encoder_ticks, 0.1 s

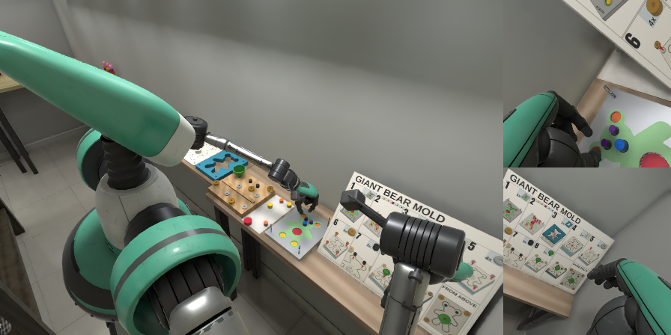R joints 2 66 46 128 78 -106 20, 338 -401 369, 0 0 -100, 100 0 0, 96, tips 15 -12 123, 21 106 124, 4 106 125, -13 107 122, -28 104 102. L joints 75 32 -94 93 44 -54 57, 534 30 62, 0 0 -100, -94 34 0, 8, tips 15 -31 124, 15 -64 125, 7 -43 73, -10 -40 65, -21 -39 59. Torso joints 347. Base. Camera -12 -479 810, 42 68 -60, 83 -55 -3
2066,2797,2575,3503,2941,839,2275,96,15,-12,123,21,106,124,4,106,125,-13,107,122,-28,104,102,2902,2414,982,3110,2545,1435,2692,8,15,-31,124,15,-64,125,7,-43,73,-10,-40,65,-21,-39,59,347,0,0,2048

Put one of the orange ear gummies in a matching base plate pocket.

2066,2799,2574,3504,2942,839,2276,96,15,-12,123,21,106,124,4,106,125,-13,107,122,-28,104,102,2932,2493,987,3171,2579,1425,2676,14,15,-26,124,15,-67,125,6,-43,75,-10,-41,66,-21,-39,60,347,0,0,2048
